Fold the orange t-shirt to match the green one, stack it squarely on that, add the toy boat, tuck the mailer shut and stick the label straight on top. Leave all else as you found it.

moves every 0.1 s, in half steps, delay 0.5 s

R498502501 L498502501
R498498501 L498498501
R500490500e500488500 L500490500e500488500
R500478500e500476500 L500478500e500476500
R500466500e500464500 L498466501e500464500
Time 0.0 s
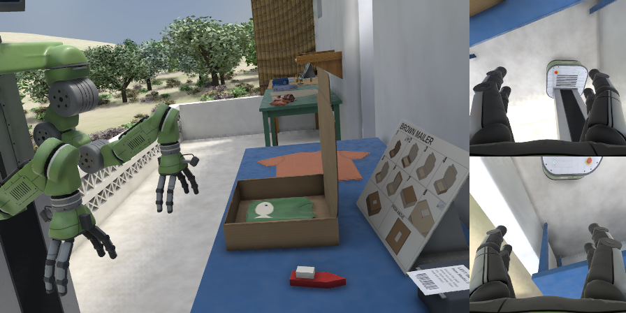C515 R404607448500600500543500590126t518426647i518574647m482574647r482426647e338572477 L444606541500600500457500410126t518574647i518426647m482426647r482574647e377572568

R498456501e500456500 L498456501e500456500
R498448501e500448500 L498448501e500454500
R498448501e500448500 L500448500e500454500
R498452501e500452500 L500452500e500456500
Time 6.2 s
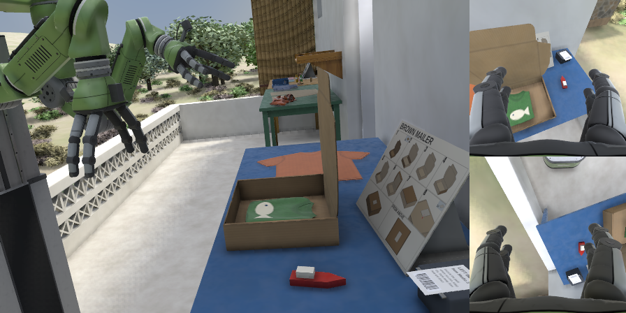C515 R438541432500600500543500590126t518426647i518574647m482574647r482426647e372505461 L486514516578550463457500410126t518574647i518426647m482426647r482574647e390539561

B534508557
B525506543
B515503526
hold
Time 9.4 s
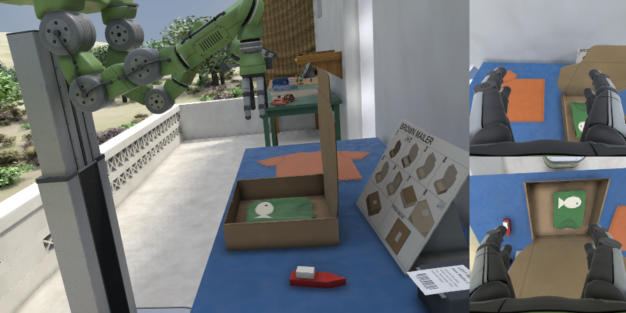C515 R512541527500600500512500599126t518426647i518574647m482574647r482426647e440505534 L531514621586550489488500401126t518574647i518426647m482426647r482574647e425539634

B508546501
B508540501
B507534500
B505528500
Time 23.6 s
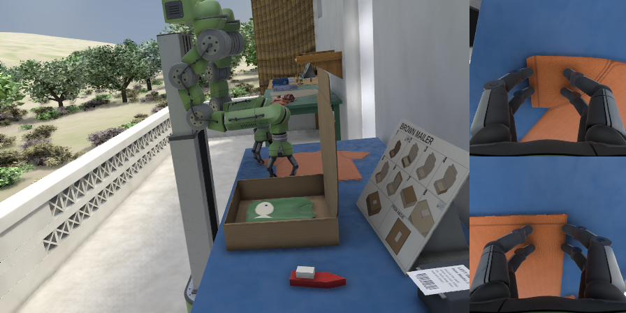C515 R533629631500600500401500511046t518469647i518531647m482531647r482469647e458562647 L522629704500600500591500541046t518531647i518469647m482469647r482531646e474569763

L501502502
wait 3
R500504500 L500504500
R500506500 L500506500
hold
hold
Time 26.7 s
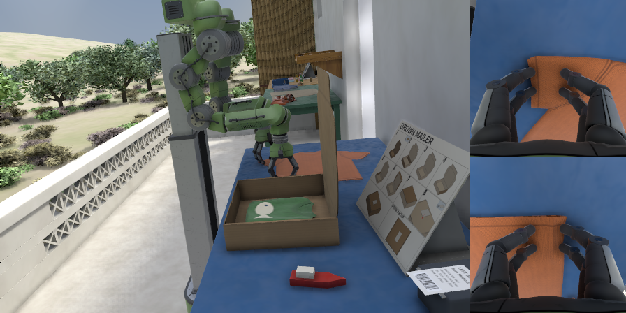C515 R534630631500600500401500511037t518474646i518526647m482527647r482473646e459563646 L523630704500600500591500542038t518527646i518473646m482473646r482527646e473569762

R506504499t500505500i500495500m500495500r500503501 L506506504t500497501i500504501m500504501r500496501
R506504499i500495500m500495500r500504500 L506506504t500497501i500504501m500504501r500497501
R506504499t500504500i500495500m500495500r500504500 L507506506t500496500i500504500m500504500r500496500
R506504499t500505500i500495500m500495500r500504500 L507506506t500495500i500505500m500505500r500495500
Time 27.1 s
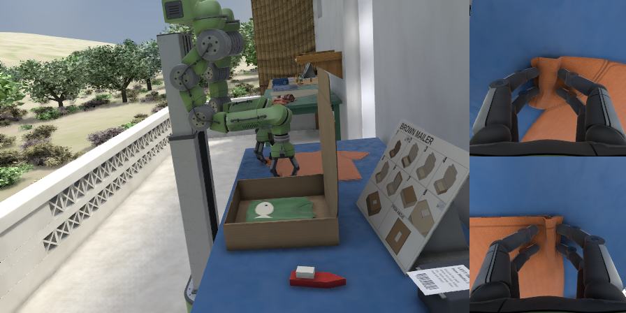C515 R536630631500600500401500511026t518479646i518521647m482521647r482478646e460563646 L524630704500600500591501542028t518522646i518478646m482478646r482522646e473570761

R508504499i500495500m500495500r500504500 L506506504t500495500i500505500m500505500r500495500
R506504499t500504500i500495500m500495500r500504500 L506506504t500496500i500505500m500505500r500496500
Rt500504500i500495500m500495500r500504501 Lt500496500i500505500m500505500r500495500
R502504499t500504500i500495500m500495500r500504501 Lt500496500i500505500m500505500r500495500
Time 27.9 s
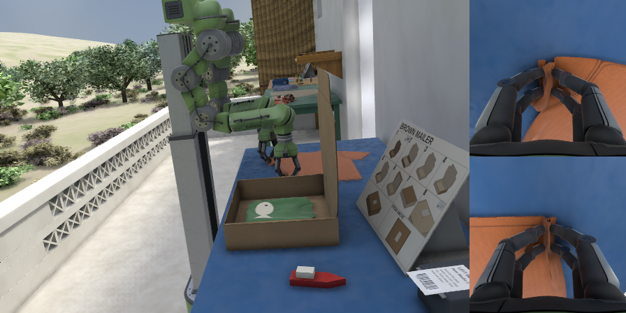C515 R538630630500600500401500511004t518490646i518510647m482510647r482488646e463564645 L527630705500600500591500542009t518512646i518487647m482487647r482512646e473570760

Rt500508496i500489495m500490495r500509496 Lt500498499i500502499m500502499r500492499
Rt500519491i500474486m500475486r500524487 Lt500488494i500516492m500516492r500484492
Rt500528484i500462475m500462475r500536476 Lt500478488i500530482m500531482r500470482
Rt500531481i500458470m500458470r500540471 Lt500470481i500541471m500542470r500460470
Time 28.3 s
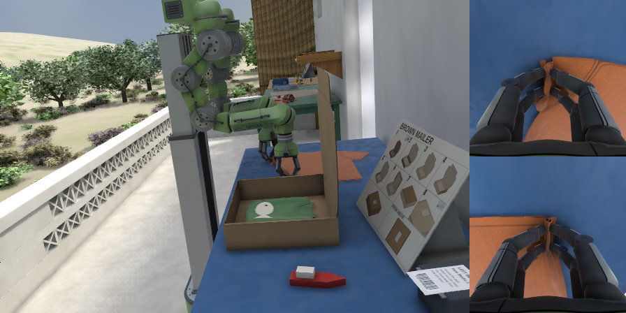C515 R539630630500600500401500511002t518492648i518509648m482508648r482490648e463564645 L527630706500600500591500542002t518509647i518491647m482490647r482509647e473570760

Lm500542471
hold
Rr500539472
hold
Re500490500 L501506502e500486500
R500502500501500502500 L505498502501504502500e500488496
R500498500500500504500 L509490500501506502500
R502494499501500506500 L513482499500508504500
R504492500501500506500 L519478498501510506500
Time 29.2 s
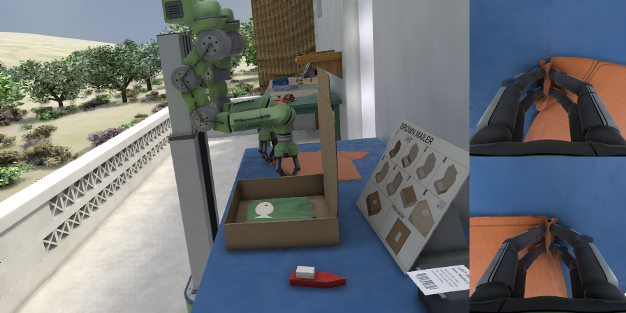C515 R539630630500600500401500511000t519493647i518509648m482508648r482492647e464564645 L527630706500600500591500542000t518507647i518491647m482491647r482507647e473570760

R506492499501500506500 L523476498501514508500
R506492499501500508500 L525474498501516508500t500471482
R505492498501500508500 L525474498500516509500
R506492499500500509500 L525476498500514509500
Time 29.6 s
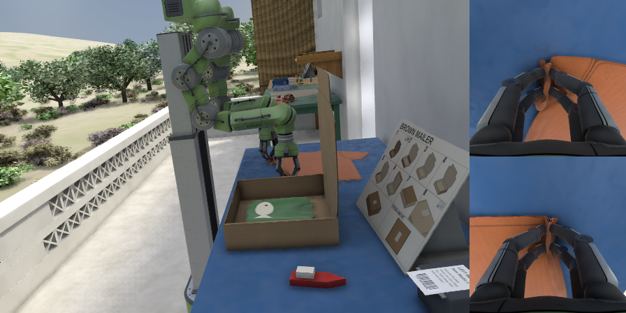C515 R539630630499600500401499511000t519493647i518509648m482508648r482492647e464562645 L528629706499600500592501540000t518507647i518491647m482491647r482507647e473568759

R506492499500500509500 L525478498500514509500
R504494500501500508500 L525478498500516509500
R504494500501500508500 L526480499499516507500
R504494500501500508500 L525482498499516507500
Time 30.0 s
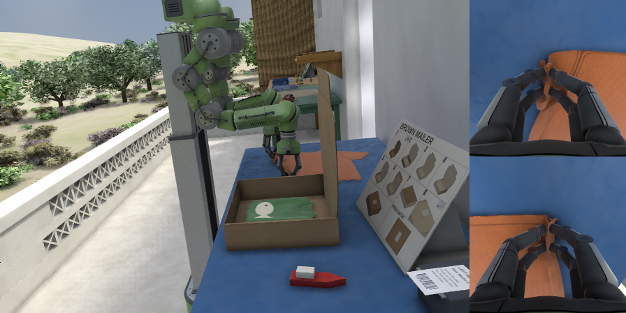C515 R540627630494600501401493511000t519493647i518509648m482508648r482492647e468562644 L532623705494600501595506531000t518507647i518491647m482491647r482507647e477569753

R506494499501500506500e513500499 L523484498498516505500e527478482
R504496498500500504500 L523486498498514505500
R504498498500500504500 L523488498498514505500
R504498500500498504500 L525490498497516503500
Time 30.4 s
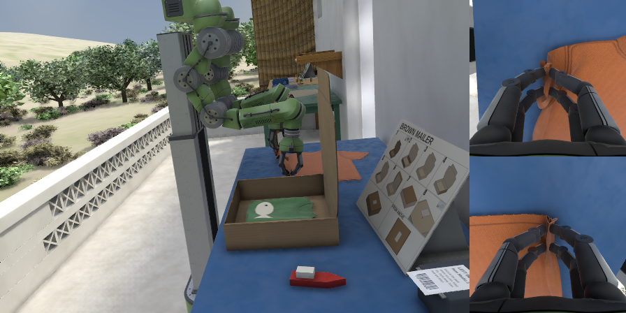C515 R541626630488599501401488511000t519493647i518509648m482508648r482492647e473561643 L537618705488599501597512522000t518507647i518491647m482491647r482507647e483568746

R506498499500500504500 L525490498497516503500
R504498500 L523492498499516503500
R504498500501500502500 L523496498498516501500
R504500500 L523498498496516500500
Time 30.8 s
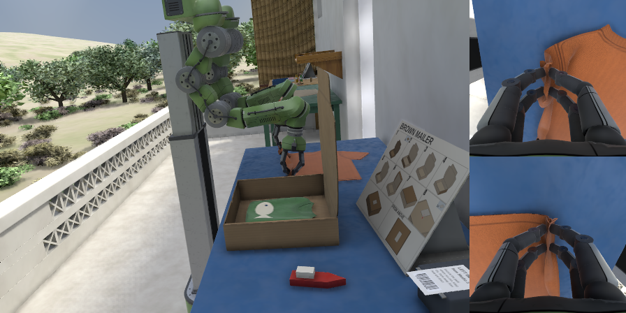C515 R542624630483598502402483511000t519493647i518509648m482508648r482492647e477561643 L543614704482598502598517509000t519507647i518491647m482491647r482507647e489565742

R504500498 L523500498496514500500
R504502498 L523500498497514499500
R504502498 L523502498497516499500
R503502501499500498500 L523506498497516499500
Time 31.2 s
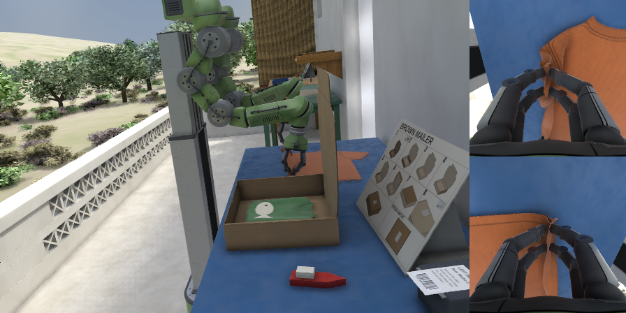C515 R543623630480598502403480511000t519493647i518509648m482508648r482492647e480560642 L548611704480598502598520497000t519507647i518491647m482491647r482507647e494563739

R503502501 L523508498497516497500
R503504501500500496500 L523508498496516495500
R504504498500500496500 L523510498496514495500
R502504499500500496500 L522512499498514495500
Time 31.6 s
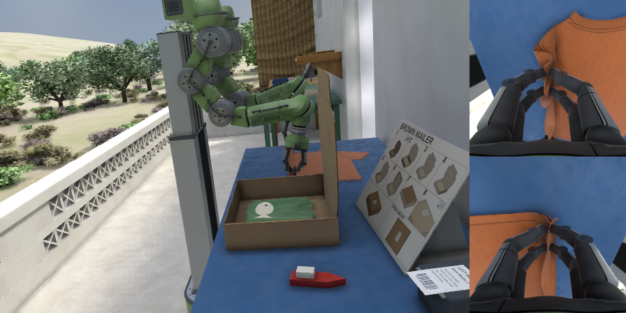C515 R544623630480598502403479511000t519493647i518509648m482508648r482492647e481560642 L553611703480598502597520486000t519507647i518491647m482491647r482507647e499563737

L513508499
hold
hold
hold
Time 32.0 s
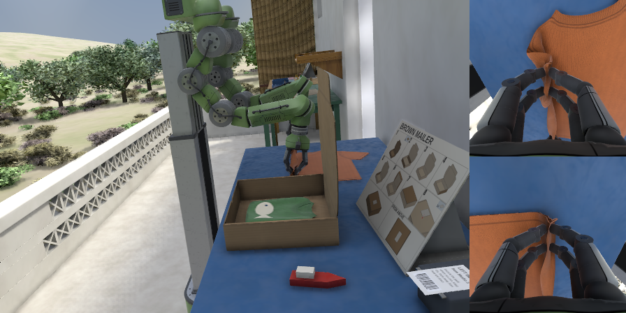C515 R545623630480598502403480511000t519493647i518509648m482508648r482492647e481561642 L558612703481598502595519476000t519507647i518491647m482491647r482507647e502565735

hold
R500502500
L498502501
hold
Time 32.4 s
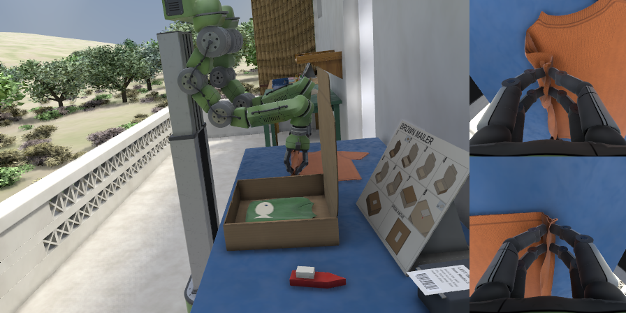C515 R545623630483599502402483511000t519493647i518509648m482508648r482492647e480561642 L562613703484599502593516468000t519507647i518491647m482491647r482507647e504567734

hold
L498504501498502501500
R500504500499500498500 L504508500497506499500
R503504501500500496500 L514510498498510496500
R503506501499500494500 L522516499498514495500
R504508498499500492500 L525520498497516493500
R502510499499500492500 L525524498498516490500
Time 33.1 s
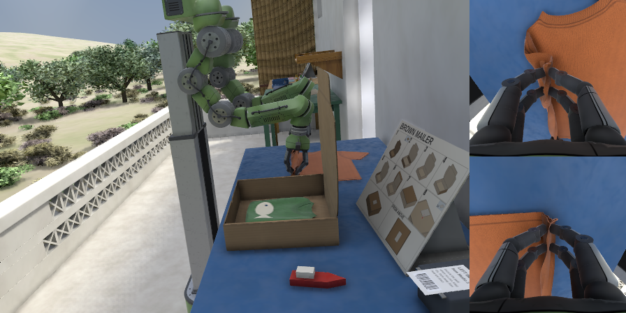C515 R545623630483599502402483511000t519493647i518509648m482508648r482492647e480561642 L561613703484599502593516468000t519507647i518491647m482491647r482507647e504567734

R503508501500500491500 L525526498498518490500
R503510501500500489500 L526528499498518490500
R504510500498500490500 L526528499498518490500
R504510500498500490500 L523528498498516490500
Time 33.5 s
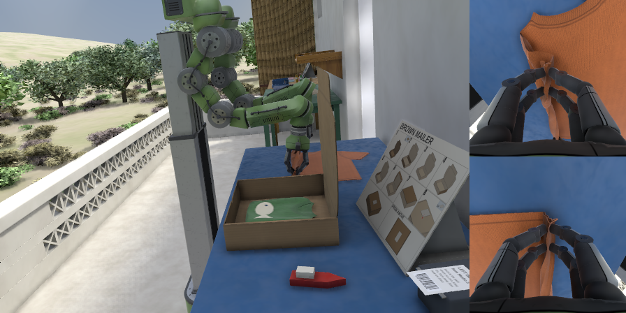C515 R546624630486599502402486511000t519493647i518509648m482508648r482492647e479561642 L564615702485599501591514462000t519507647i518491647m482491647r482507647e505569734

R502508499498500490500 L522528499498514490500
R502508499499500492500 L517526499498512490500
R500508500499500494500 L513520499499510492500
R500506500 L506512499
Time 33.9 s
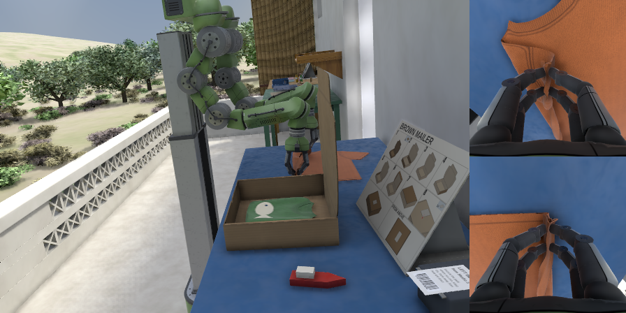C515 R547625630492600501401492511000t519493647i518509648m482508648r482492647e476563643 L570621702492600501586508450000t519507647i518491647m482491647r482507647e507572733

hold
hold
hold
hold
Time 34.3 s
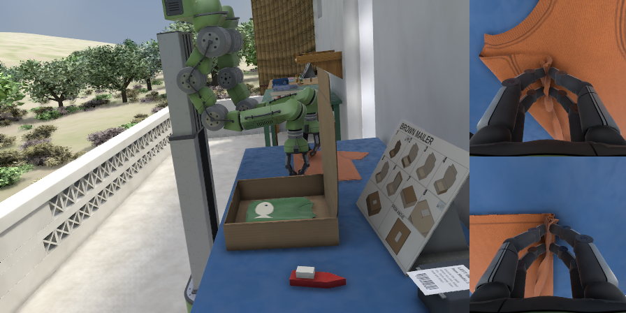C515 R548627629498600500401499511000t519493647i518509648m482508648r482492647e473564643 L575626701498600500581502441000t519507647i518491647m482491647r482507647e507573733

hold
R500506500t500526484i500462475m500463475r500535476 L498506501t499475485i500537476m500537476r500465476
R500508500t500509493i500482489m500483489r500516490 L498508501t499492493i500517489m500518489r500484489
Rt500489499i500507498m500508498r500492498 L500508500t499512499i500492498m500493498r500509498
R500504500t500482499i500517499m500518499r500483499 Lt499519500i500482500m500483500r500519500
R504504498t500481500i500521500m500521500r500480500 L503502497t499520501i500479501m500480500r500521500
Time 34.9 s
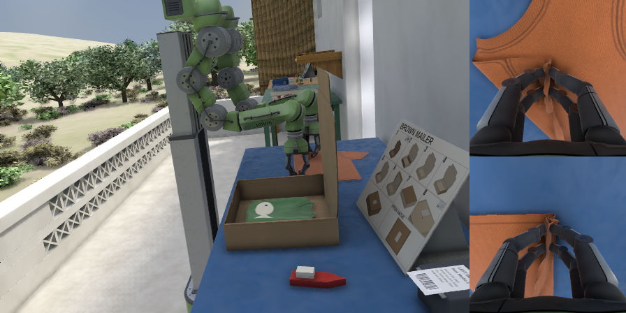C515 R548627629500600500401500511000t519493647i518509648m482508648r482492647e472564643 L576628701500600500580500440000t519507647i518491647m482491647r482507647e507574733

R508502499t500489500i500517501m500520501r500486501 L506502495t500511501i500486502m500485501r500515501
R513500499t500497500i500507500m500507500r500495500 L508502494t500502500i500493500r500505500
R513500501i500500501m500500501r500500501 L510502493i500496500m500498500
R513502501i500498500 L511502491r500499500
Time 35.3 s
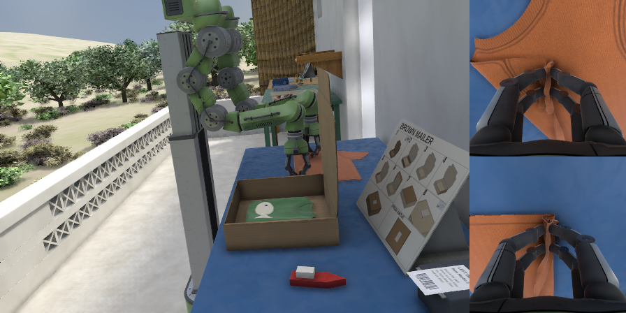C515 R548628629500600500401500511006t519488646i518510645m482509645r482489645e472564643 L576629701500600500580500440006t519512645i518490645m482490645r482510645e507574733

R514502498 L513502490i500499500m500501500
R518502496i500499500 L513502490r500499500
R519502498 L513502490i500501500
R517502499 L514500487i500502500m500502500
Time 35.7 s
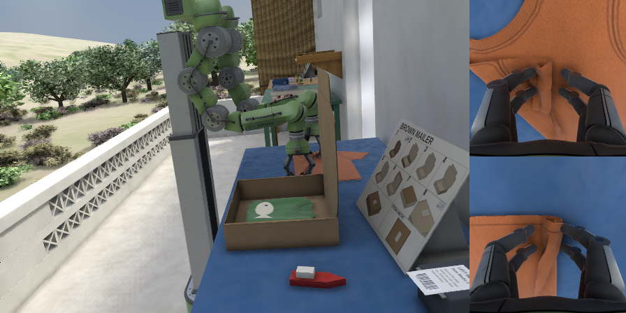C515 R550628629500600500401500511039t519473646i518528646m482529646r482473646e474564643 L578629700500600500580500440038t518527647i518473646m482473646r482527646e508573733

R517500499 L512502488i500503501m500502501
R517500499 L515502489
R517502499 L515502489i500503500
R517502499 L515502489
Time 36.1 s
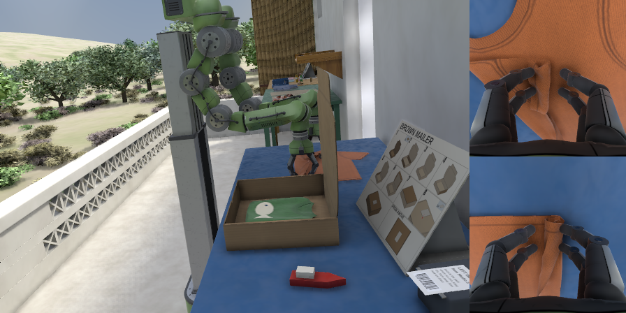C515 R554629629500600500401500511037t519473646i518526647m482527647r482474647e477565643 L580629698500600500580500440039t518526646i518471646m482473646r482526646e511573731

R519502498 L515502489
R519502498 L513502490
R516502497 L513500490
R516502497 L513502490m500501499
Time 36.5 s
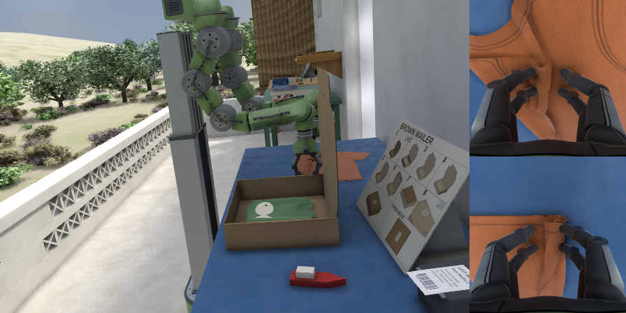C515 R557628628500600500401500511037t519473646i518526647m482527647r482474647e481565642 L583629696500600500580500440037t518526646i518473647m482474647r482526646e514572729

R517500499 L515502489
R517500499 L515502489
R519500498 L515500489
R517502499 L513502490
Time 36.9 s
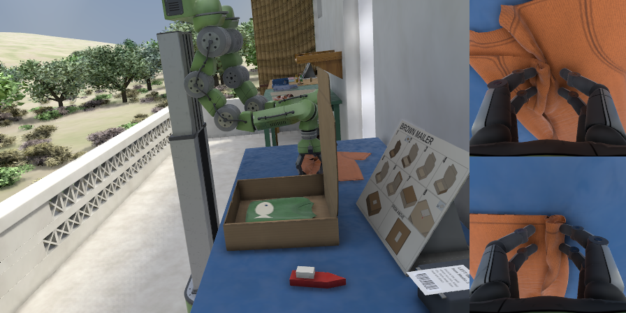C515 R561629628500600500401500511037t519473646i518526647m482527647r482474647e485565641 L586629693500600500580500440036t518526646i518474647m482474647r482526646e518570727

R515502500 L511502491
R513502499 L509502491
R510500498 L508502494
R504502500
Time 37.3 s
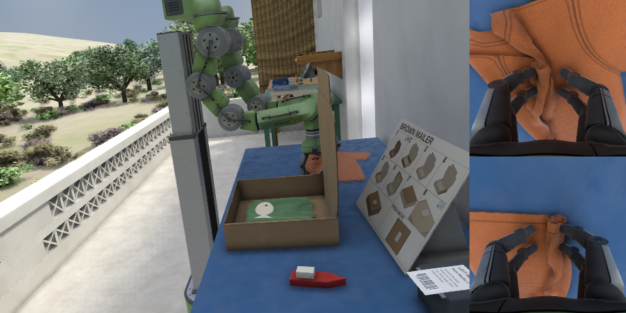C515 R565628627500600500401500511037t519473646i518526647m482527647r482474647e489565641 L590629691500600500580500439036t518526646i518474647m482475646r482526646e521569726

hold
L497502499
hold
Li500499500m500499500
